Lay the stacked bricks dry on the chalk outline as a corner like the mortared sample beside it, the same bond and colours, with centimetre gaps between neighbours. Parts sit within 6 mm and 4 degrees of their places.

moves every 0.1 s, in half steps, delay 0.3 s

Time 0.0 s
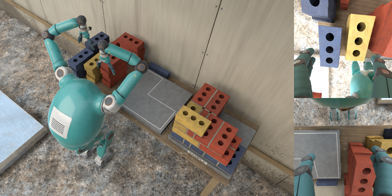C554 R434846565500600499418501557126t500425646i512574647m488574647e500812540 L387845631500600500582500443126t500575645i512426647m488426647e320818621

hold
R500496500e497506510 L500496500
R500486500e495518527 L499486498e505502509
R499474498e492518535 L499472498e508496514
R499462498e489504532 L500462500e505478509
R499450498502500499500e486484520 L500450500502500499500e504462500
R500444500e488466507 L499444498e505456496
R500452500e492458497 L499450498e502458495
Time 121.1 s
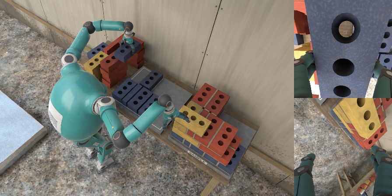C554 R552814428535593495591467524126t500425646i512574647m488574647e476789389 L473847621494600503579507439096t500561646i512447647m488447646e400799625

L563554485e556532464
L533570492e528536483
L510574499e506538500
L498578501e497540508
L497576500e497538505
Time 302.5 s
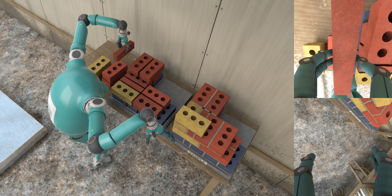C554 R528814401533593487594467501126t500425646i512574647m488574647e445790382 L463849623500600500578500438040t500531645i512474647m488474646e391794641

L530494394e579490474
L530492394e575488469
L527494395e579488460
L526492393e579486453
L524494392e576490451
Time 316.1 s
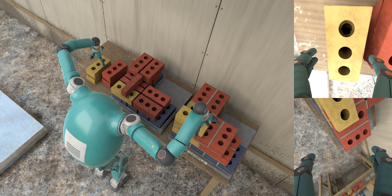C554 R597814422535593504583467545126t500425646i512574647m488574647e532790367 L404890626494600504580507440121t500570645i512432647m488432647e360808572

L500526500
L500512500
hold
hold
hold
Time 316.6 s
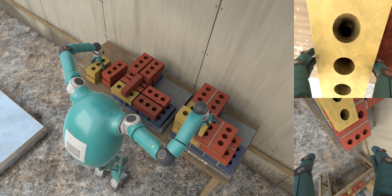C554 R597814422536593504583467545126t500425646i512574647m488574647e532790367 L405903626495600503580506441121t500570645i512432647m488432647e363813574

Lt500494500i500505500m500505500
hold
Li500505500m500505500
Lt500498500i500505500m500505500
Lt500498500i500505500m500505500
Li500505500m500505500
Li500505500m500505500
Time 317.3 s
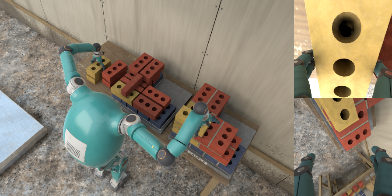C554 R597814422536593504583467545126t500425646i512574647m488574647e532790367 L405903626495600503580506441110t500564645i512437647m488437647e363814574

Lt500502500i500505500m500505500
Li500505500m500505500
Li500505500m500505500
Li500505500m500505500
Lt500496500i500501500m500501500
Lt500482502i500510501m500510501
Lt500468501i500521500m500521500
Lt500460498i500530498m500530498
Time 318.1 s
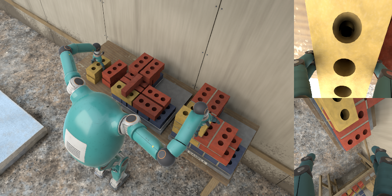C554 R597814422536593504583467545126t500425646i512574647m488574647e532790367 L404903626495600503580506441102t500565645i512446646m488447646e363813574

Li500530498m500530498
L498496501t500461497i500532497m500532497
L498492501
L498488501
L498484501
L498480501
L499476503
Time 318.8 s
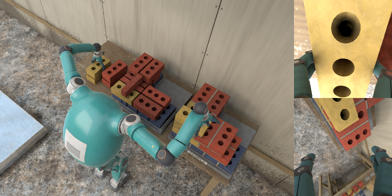C554 R597814422535593504583467545126t500425646i512574647m488574647e532790367 L405903626494600503580507441096t500560645i512447647m488447647e363813574

L501472502t500460497i500531498m500531498
L504470500
L504470498
L504454500
L503446501
